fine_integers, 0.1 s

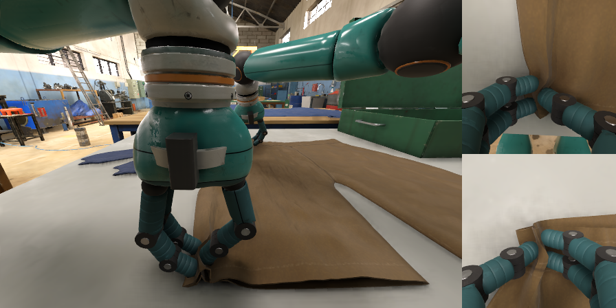R 734 -70 19, 42 -16 -89, 0 -98 18, 1, tips 0 -9 142, 12 9 144, -12 10 144. L 310 31 16, 0 3 -100, 1 -100 -2, 0, tips 0 7 142, 12 -8 144, -12 -8 144. Base. Head 0 20. Camera 186 0 170, 94 0 -34, 0 -100 0
73351,-7048,1918,28939,626,6422,99,0,-851,14206,1152,946,14385,-1151,969,14409,31047,3097,1620,-31165,-205,-77,0,0,684,14154,1151,-814,14389,-1151,-775,14396,0,0,0,4,3483

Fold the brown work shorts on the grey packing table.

73419,-7108,2019,28949,623,6426,0,0,1166,13022,1152,-629,13641,-1151,-711,13667,31040,2996,1787,-31166,-203,-67,0,0,-1251,12985,1152,792,13617,-1152,889,13599,1,0,0,21,3492
